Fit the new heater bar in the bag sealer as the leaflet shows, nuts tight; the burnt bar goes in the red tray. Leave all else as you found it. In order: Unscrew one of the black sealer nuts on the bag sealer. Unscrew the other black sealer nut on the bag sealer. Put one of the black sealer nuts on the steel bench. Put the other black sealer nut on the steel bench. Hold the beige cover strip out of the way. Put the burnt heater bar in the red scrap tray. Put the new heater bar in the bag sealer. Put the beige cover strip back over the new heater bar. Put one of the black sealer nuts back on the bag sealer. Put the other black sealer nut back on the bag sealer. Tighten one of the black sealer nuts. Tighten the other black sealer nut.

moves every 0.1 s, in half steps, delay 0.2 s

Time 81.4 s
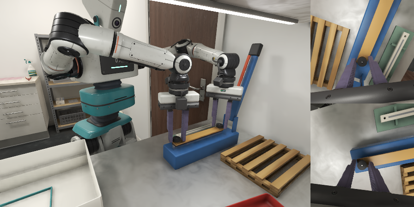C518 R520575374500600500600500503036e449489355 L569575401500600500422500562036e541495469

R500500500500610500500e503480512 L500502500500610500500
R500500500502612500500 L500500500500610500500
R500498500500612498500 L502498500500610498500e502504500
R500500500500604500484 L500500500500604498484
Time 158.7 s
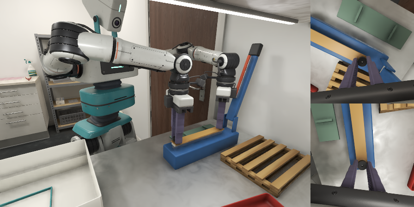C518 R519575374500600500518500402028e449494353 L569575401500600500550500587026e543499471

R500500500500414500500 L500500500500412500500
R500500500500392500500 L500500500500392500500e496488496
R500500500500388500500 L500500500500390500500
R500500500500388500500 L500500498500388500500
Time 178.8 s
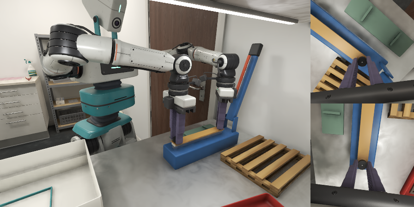C518 R519576374500600500539500408026e448495353 L569575401500600500530500595026e543499471

R500500500500528500500 L500500500500530500500
R502500500500506500500 L500500500500506500500
R502500500500458500500 L500500500500456500500e498490496
R500500500500412500500 L500500500500412500500
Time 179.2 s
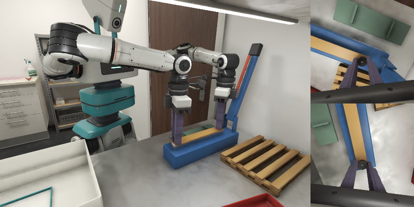C518 R519576374500600500514500401036e448494353 L569575401500600499554500584026e543500471

R498500500500392500500 L500500498500392500500
R498500500498390500500 L500500500500390500500
R500500500500390500500 L500500500500388500500
R500500500500388500500e500506498 L500500500500388502500
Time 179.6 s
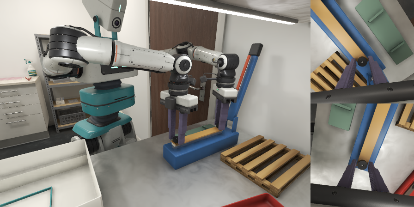C518 R519576374500600500570500429036e448496352 L569576401500600500492500600037e542498470

R500500498500388500500 L500500500500390502500
R500500500500390500500 L500500500500390500500
R500502500500390500500 L500500500500388500500e496488498
R500500500498396500500 L500498500500396500500
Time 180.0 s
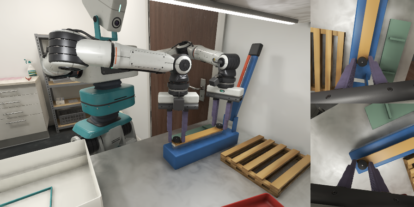C518 R519575374500600500600500504036e448498352 L569576401500600500421500561037e542497470

R500500500498434500500 L500498500500436500500
L500500500500478500500
hold
R500500500500500500465 L500500500500500500464
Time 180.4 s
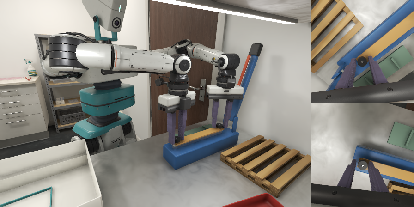C518 R519576374500600500580500560036e448500351 L569575401500600500400500506037e541496469

hold
hold
hold
hold
hold
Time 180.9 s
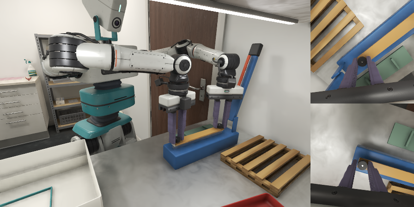C518 R519576374500600500580500560026e448500351 L569575401500600500400500505026e541496469

R500500500500508502500 L500500500500506500500
R500500500500540502500 L500500500500538498500
R500500500500574500500 L500500500500574498500
R498500500500590500500e502486504 L500500500500590500500
